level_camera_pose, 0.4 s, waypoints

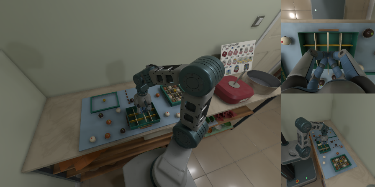R 12 616 427, 2 100 -5, -89 4 46, 3, tips 0 -11 156, 11 0 157, 0 11 156, -11 0 156. Base. Camera 705, 0 73 69, 100 0 0
R503654357502600495411504546003t500500500i500500500m500500500r500500500 B500500500

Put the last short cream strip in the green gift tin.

R503656357502600494411504546000t500517489i472500480m500473481r526500483
